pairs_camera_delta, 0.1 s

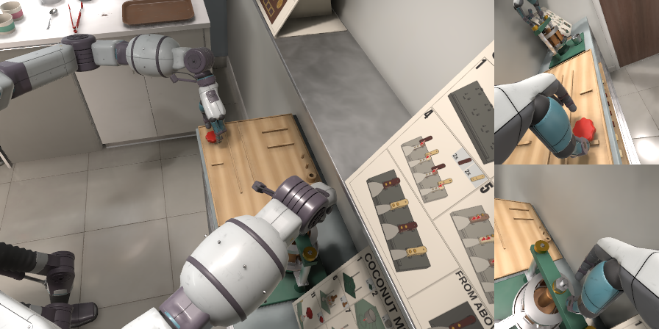R 154 141 949, -2 65 76, 67 -56 49, 21, tips 22 29 153, 22 87 155, 9 54 92. L -119 -117 1373, -1 66 75, -51 -65 57, 40, tips 21 -17 153, 21 -99 155, 9 -55 93. Base. Camera 1027, 2 -65 -76

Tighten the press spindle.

R: position x=-9 y=-15 z=+8 rotation rx=-0.4 ry=+0.7 rz=-0.1 grip=-1 thumb thumb_x=+0 thumb_y=+1 thumb_z=+0 index index_x=-1 index_y=-1 index_z=+0 middle middle_x=+0 middle_y=+0 middle_z=+0 | L: position x=-2 y=-3 z=+1 rotation rx=-0.2 ry=+0.1 rz=-0.1 grip=+1 thumb thumb_x=+0 thumb_y=+0 thumb_z=+0 index index_x=+0 index_y=+0 index_z=+0 middle middle_x=+0 middle_y=+0 middle_z=+0 | base forward=+0 left=+0 turn_left=+0.1
